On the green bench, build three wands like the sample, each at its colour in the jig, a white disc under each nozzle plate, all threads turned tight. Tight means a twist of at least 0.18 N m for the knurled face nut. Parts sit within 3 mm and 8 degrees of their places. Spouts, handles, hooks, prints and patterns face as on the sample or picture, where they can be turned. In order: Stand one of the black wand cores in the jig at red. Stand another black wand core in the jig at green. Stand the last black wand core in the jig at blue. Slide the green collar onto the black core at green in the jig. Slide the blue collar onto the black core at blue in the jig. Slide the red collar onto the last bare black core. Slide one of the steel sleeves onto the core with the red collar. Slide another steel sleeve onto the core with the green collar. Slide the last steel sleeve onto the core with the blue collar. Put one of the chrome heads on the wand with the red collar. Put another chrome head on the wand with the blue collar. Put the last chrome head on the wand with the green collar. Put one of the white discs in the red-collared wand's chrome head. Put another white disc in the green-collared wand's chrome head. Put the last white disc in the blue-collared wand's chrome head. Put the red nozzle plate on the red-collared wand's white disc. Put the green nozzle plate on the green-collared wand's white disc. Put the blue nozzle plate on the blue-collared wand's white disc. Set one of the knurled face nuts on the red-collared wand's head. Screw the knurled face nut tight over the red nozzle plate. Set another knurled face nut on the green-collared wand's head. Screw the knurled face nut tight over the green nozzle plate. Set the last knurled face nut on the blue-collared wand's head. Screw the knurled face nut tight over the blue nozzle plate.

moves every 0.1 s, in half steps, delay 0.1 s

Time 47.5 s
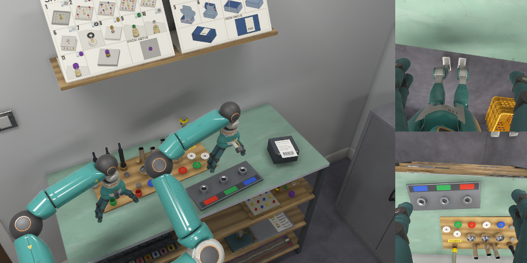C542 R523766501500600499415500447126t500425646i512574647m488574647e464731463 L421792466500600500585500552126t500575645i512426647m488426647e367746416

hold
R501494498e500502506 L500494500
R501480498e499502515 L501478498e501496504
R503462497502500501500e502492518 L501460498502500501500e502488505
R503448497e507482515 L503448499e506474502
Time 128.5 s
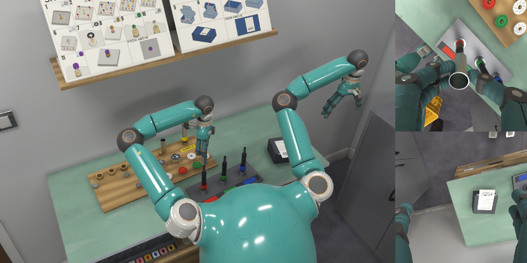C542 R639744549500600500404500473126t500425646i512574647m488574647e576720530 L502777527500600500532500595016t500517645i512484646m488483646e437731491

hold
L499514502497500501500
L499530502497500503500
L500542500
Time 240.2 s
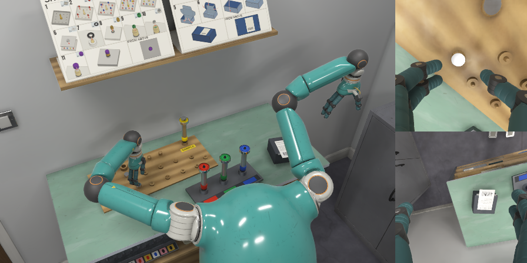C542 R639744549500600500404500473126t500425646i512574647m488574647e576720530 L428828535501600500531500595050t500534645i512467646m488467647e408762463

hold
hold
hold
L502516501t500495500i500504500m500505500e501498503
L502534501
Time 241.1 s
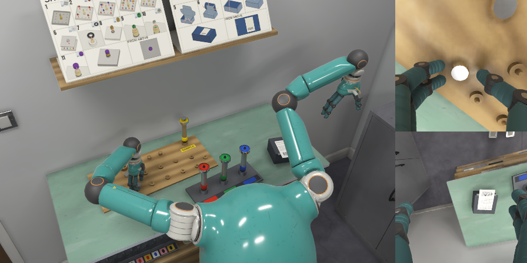C542 R639744549500600500404500473126t500425646i512574647m488574647e576720530 L428836535501600500531500595041t500529646i512471646m488472647e409765464

Lt500496499i500502500m500503499
Lt500499500i500502500m500501500
Lt500496500i500503500m500504500
Lt500496500i500504500m500504500
Lt500495500i500504500m500505500
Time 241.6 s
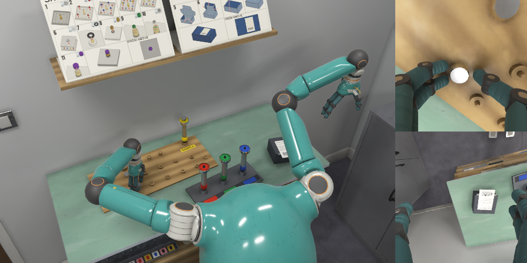C542 R639744549500600500404500473126t500425646i512574647m488574647e576720530 L428838535500600500531500595032t500525645i512475646m488476646e409765464

Lt500496500i500504500m500505500
Lt500496500i500504500m500504500
Lt500498500i500504500m500505500
Lt500501500i500504501m500499500
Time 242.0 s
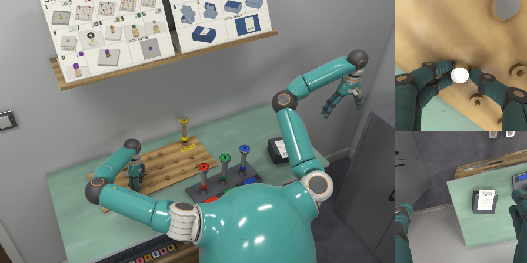C542 R639744549500600500404500473126t500425646i512574647m488574647e576720530 L428838535500600500531500595021t500519645i512481646m488481647e409765464

Li500504501m500499500
Lt500494498i500502499m500505498
Lt500488496i500505497m500509497
L500498500t500491497i500502498m500506498
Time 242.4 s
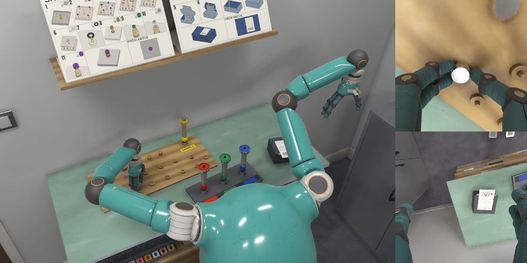C542 R639744549500600500404500473126t500425646i512574647m488574647e576720530 L428838535500600500531500595021t500520645i512483647m488482647e409765464

L502484501t500492497i500504498m500507498
L506468500t500491497i500506498m500508498
L529450498502490501500t500490497i500507498
L553440496502476501500m500509497
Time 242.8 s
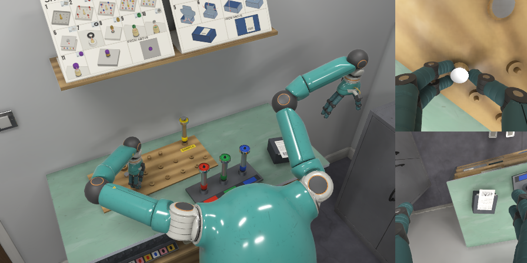C542 R639744549500600500404500473126t500425646i512574647m488574647e576720530 L428834535501600500531500595018t500518645i512482646m488482646e409764464

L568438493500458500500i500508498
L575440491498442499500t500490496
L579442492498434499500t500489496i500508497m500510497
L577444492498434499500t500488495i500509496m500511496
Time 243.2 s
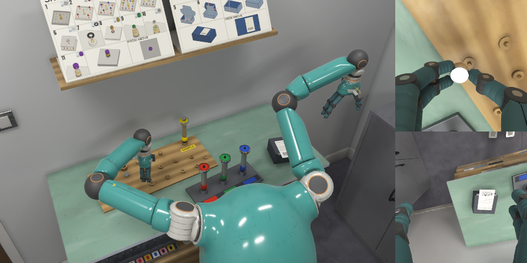C542 R639744549500600500404500473126t500425646i512574647m488574647e576720530 L440823534500600501508499600018t500517645i512483646m488483647e410759466

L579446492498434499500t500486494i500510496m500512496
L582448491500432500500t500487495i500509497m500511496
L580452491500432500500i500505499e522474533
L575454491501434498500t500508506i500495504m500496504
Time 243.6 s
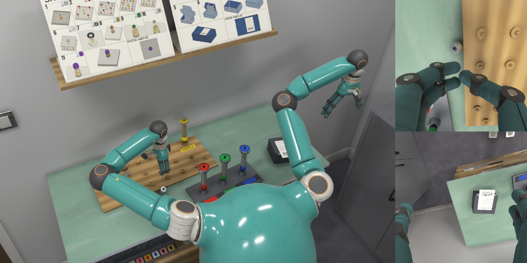C542 R639744549500600500404500473126t500425646i512574647m488574647e576720530 L459809531500600501454499589000t500505640i512492643m488493643e413755472

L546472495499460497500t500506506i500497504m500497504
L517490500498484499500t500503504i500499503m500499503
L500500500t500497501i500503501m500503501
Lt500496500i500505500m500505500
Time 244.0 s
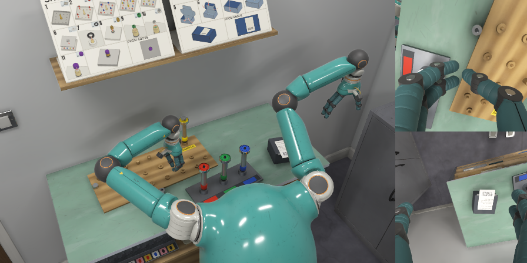C542 R639744549500600500404500473126t500425646i512574647m488574647e576720530 L470803530500600501430500571003t500510645i512489646m488491646e417751477

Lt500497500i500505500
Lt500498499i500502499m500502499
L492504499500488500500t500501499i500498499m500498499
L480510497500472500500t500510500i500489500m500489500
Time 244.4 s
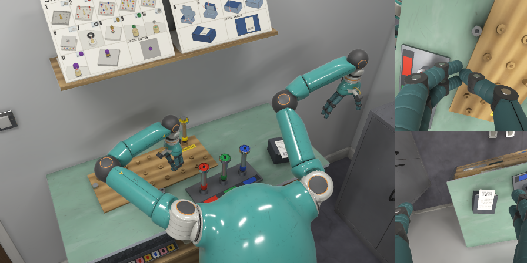C542 R639744549500600500404500473126t500425646i512574647m488574647e576720530 L470803530500600500429500570000t500506645i512494647m488495647e417751477

L470530494500456500500t500518501i500483501m500482501
L465552492500444500500t500518501i500484501m500483501
L464566493500438500500m500489500
L466568494500436500500
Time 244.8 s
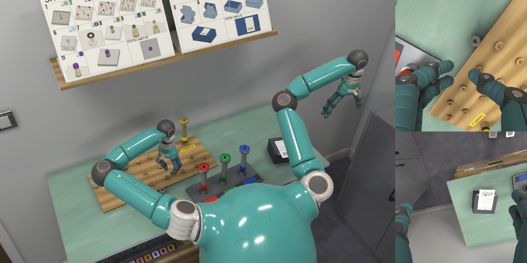C542 R639744549500600500404500473126t500425646i512574647m488574647e576720530 L464810529500600500411500546024t500521646i512480647m488480647e414754473

L469570493500436500500
L470570494500436500500
L476562496500444500500
L482550496500456500500
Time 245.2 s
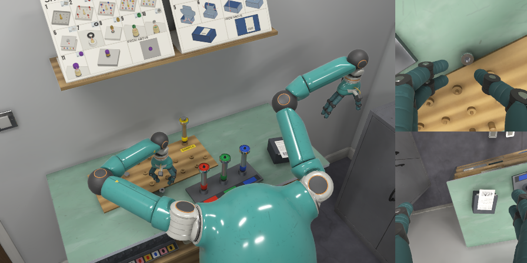C542 R639744549500600500404500473126t500425646i512574647m488574647e576720530 L458823528500600500400500505034t500526646i512475647m488475647e411760469

L491534497500472500500
L496514499502488501500
hold
hold
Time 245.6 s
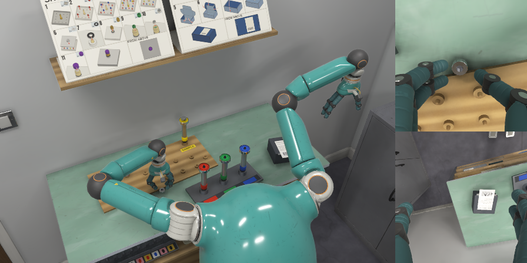C542 R639744549500600500404500473126t500425646i512574647m488574647e576720530 L454832527500600500403500477034t500526646i512475647m488475647e410763467

L501518503
L501534503
L501538503e504512508
L500530500
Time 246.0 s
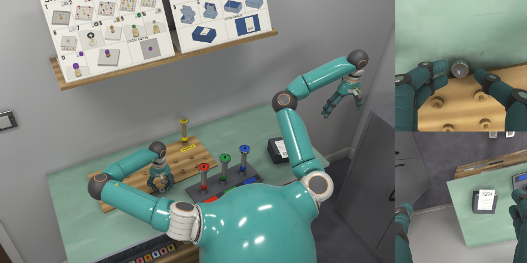C542 R639744549500600500404500473126t500425646i512574647m488574647e576720530 L455836528500600501403500476034t500526646i512475647m488475647e411765468

L500516500
hold
hold
Lt500495500i500505500m500504500
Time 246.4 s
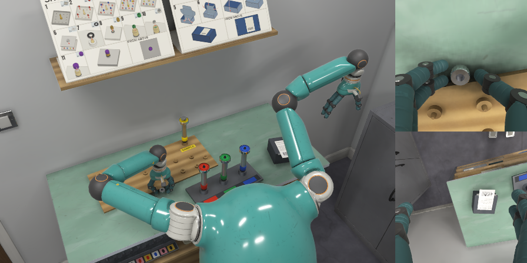C542 R639744549500600500404500473126t500425646i512574647m488574647e576720530 L455840528500600501403500476034t500526646i512475647m488475647e411766469

Lt500494500i500506500m500505500
Lt500494500i500506500m500505500
Lt500494500i500506500m500505500
Lt500494500i500506500m500505500
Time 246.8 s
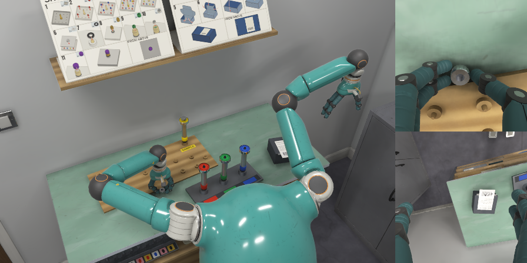C542 R639744549500600500404500473126t500425646i512574647m488574647e576720530 L455840528500600501403500476024t500521646i512480647m488479647e411766469

Lt500499500i500506500m500501500
Li500506499
Lt500495498i500503499m500504499
Lt500489496i500504498m500507498
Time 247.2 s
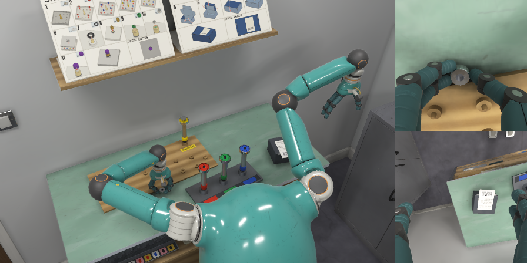C542 R639744549500600500404500473126t500425646i512574647m488574647e576720530 L455840528500600501403500476020t500520646i512485647m488480647e411766469

Lt500487495i500505497m500508497
L500498500i500506497m500508497
L500488500498500499500t500490496m500509497
L500478500497496497500t500490497
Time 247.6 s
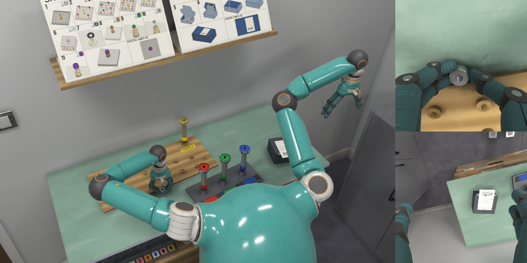C542 R639744549500600500404500473126t500425646i512574647m488574647e576720530 L455840528500600500403500476017t500517645i512486646m488480647e411766469

L497478501494488487500
L496486499489478477500
L497490497487472472500
L497490497487470470500
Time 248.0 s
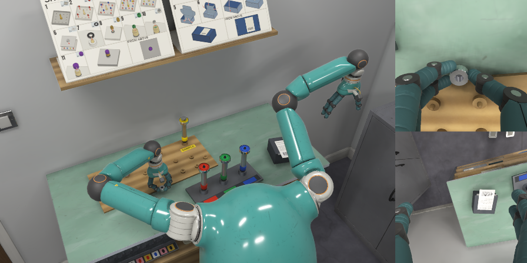C542 R639744549500600500404500473126t500425646i512574647m488574647e576720530 L454836527509599496406508468017t500517646i512486646m488480647e410765467

L498490495487472470500
L497492490487472470500
L498492489487472470500
L498494487486470467500
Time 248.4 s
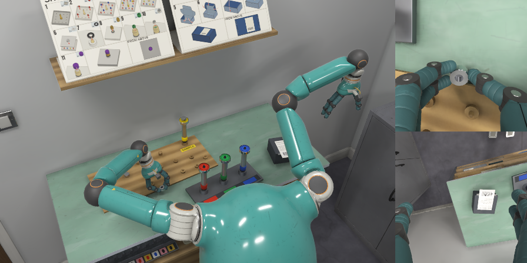C542 R639744549500600500404500473126t500425646i512574647m488574647e576720530 L455834526533594491418524447017t500517646i512486646m488480647e408766463

L501496485486472467500
L499496485487472470500
L499498485487472470500
L500500483486472469500
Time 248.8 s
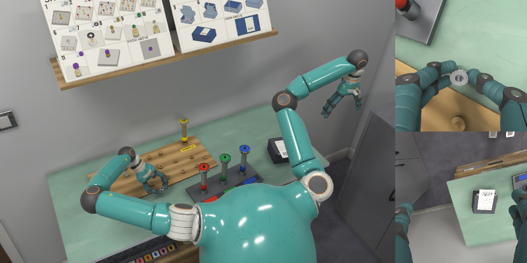C542 R639744549500600500404500473126t500425646i512574647m488574647e576720530 L455832523559581493442535426017t500517646i512486646m488480647e406768456

L500500483487472470500
L500502483487470470500
L500504483486470469500
L501506485486472469500
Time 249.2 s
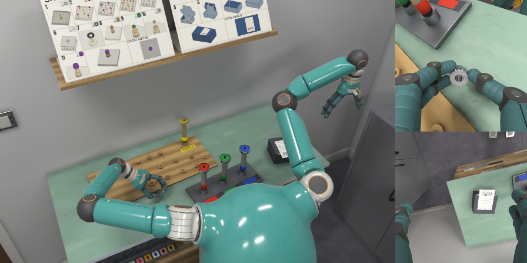C542 R639744549500600500404500473126t500425646i512574647m488574647e576720530 L455832519574567499465537414017t500517646i512486646m488480647e404770449

L501506485487472470500
L501508485487472470500
L500510487487472470500
L500512489486472469500
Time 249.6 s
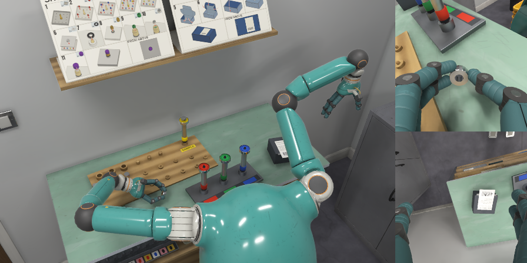C542 R639744549500600500404500473126t500425646i512574647m488574647e576720530 L456833516588546512496532405017t500517646i512486646m488480647e403773443

L499512491486472469500
L501514492489474473500
L501516496493482483500
L501518498496492492500
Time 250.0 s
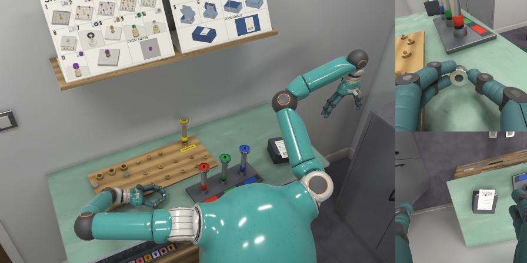C542 R639744549500600500404500473126t500425646i512574647m488574647e576720530 L456835515592529526520521404017t500517646i512486646m488480647e403778437

L500512500
hold
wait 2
L500502500
L500506500
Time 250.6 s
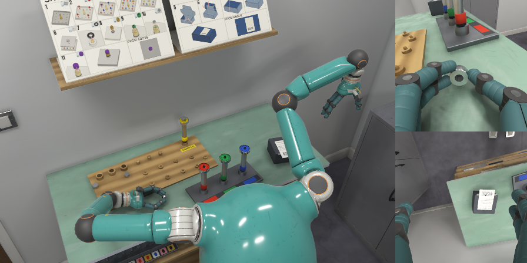C542 R639744549500600500404500473126t500425646i512574647m488574647e576720530 L456837515592528528523520405017t500517646i512486646m488480647e403780436

L500508500
L500508500
L500508500
L500508500
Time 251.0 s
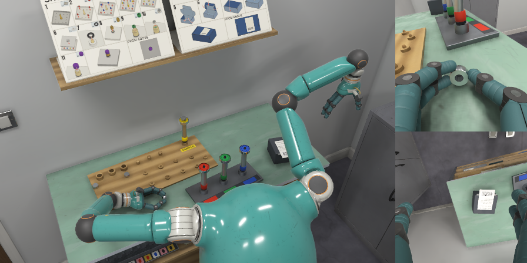C542 R639744549500600500404500473126t500425646i512574647m488574647e576720530 L456839515592528527522520405017t500517646i512486646m488480647e404781437

hold
hold
hold
Lt500495498i500503499m500505498
Lt500501500i500501500m500501500
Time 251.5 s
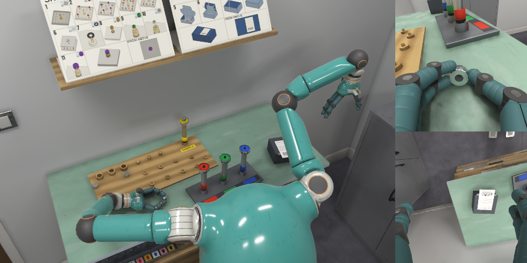C542 R639744549500600500404500473126t500425646i512574647m488574647e576720530 L456840515592528527522520405017t500517646i512486646m488480647e404782437

Lt500502500i500499500m500499500
Lt500502500i500497500m500497500
Lt500503500i500496500m500496500
Lt500508500i500490500m500492500
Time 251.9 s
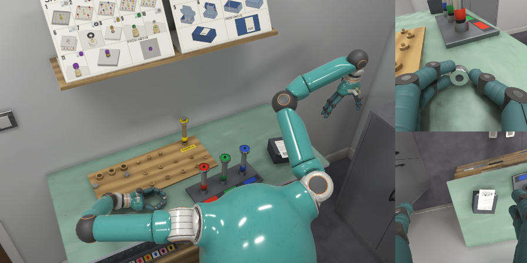C542 R639744549500600500404500473126t500425646i512574647m488574647e576720530 L456840515592528527522520405022t500520646i512484646m488478647e404782437

Lt500509500i500490500
Li500492500m500497500
hold
hold
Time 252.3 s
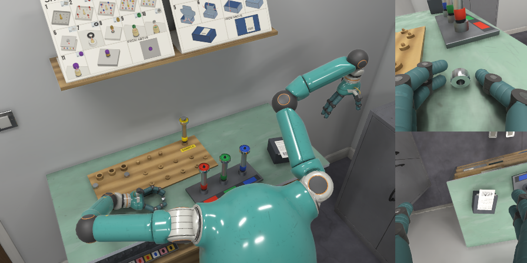C542 R639744549500600500404500473126t500425646i512574647m488574647e576720530 L456840515592528527522520405038t500528646i512474646m488472647e404782437

hold
hold
L500486500
L500474500
L500470500502502501500
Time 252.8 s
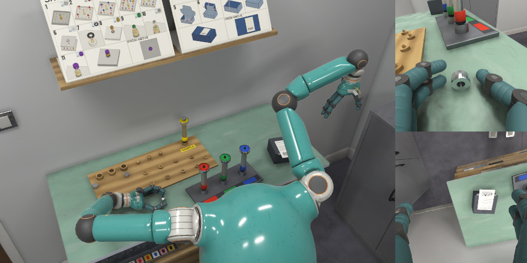C542 R639744549500600500404500473126t500425646i512574647m488574647e576720530 L456839515592528527522520405039t500529646i512473647m488472647e404781437

L500472500506508502500
L499480504517524506500
L498492506529542513500
L498496506535552515500
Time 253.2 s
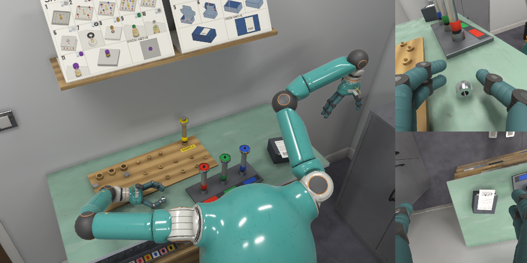C542 R639744549500600500404500473126t500425646i512574647m488574647e576720530 L456833515594529518510529405039t500529646i512473647m488472647e403779438

L498496506535552515500
L501496504535552515500
L501496503537552515500
L501494504537552515500
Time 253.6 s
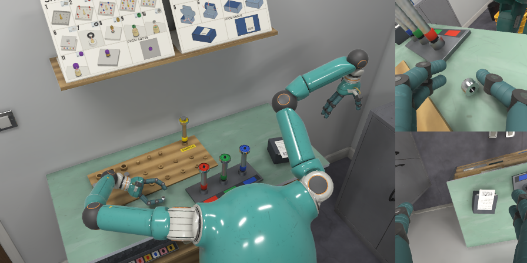C542 R639744549500600500404500473126t500425646i512574647m488574647e576720530 L455832515592538490470552420039t500529646i512473647m488472647e406782450

L502494505537552515500
L502494505537552515500
L503494503534552517500
L503496503534552517500
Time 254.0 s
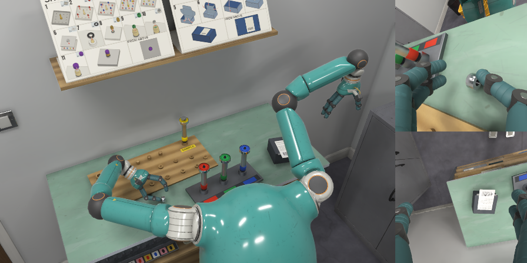C542 R639744549500600500404500473126t500425646i512574647m488574647e576720530 L455831516578554470438565456039t500529646i512473647m488472647e409781460

L503496503537552515500
L504494501537552515500
L504494501537554515500
L504496501537552515500
